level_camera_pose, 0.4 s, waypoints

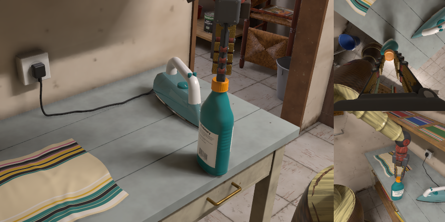R 138 422 914, 0 100 0, 16 0 99, 29. Camera 699, 1 51 86, 100 -3 0
R535605479500600500516500599029

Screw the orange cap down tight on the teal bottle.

R534607479500600500516500599027
